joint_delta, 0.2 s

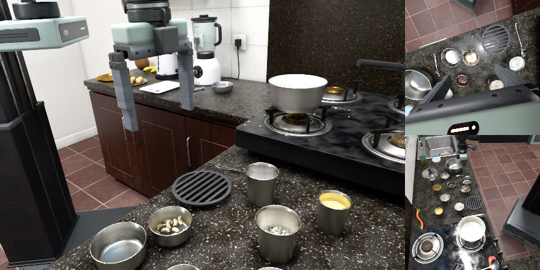R joints 57 273 0 -90 -7, 489 -662 267, 1 0 -100, 76 65 0, 110. Torso joints 864. Camera 527 -1128 429, 6 91 -41, 100 -9 -5

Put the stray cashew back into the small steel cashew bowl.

done
